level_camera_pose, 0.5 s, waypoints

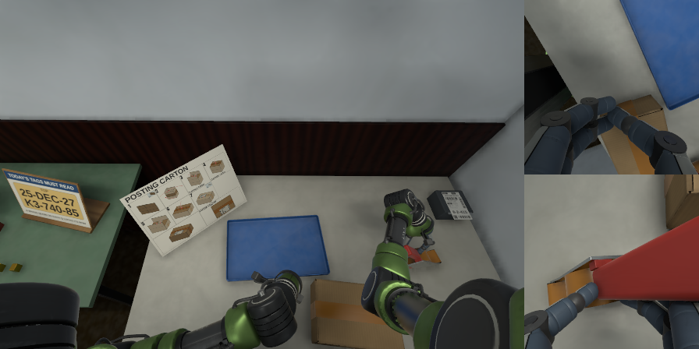R 547 889 288, 14 88 -45, -99 14 -5, 21, tips 0 -21 143, 12 20 146, -12 14 146. L 57 745 111, 1 100 0, 50 0 87, 0, tips 0 4 145, 12 -4 146, -12 -4 147. Base. Head 0 55. Camera 1020, 0 82 57, 100 0 0
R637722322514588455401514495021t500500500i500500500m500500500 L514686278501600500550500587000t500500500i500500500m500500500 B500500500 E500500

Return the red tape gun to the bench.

R637726322508592462401511504000t500524492i500479493m500488495 L515686279500600500550500587000t500499499i500501500m500502499
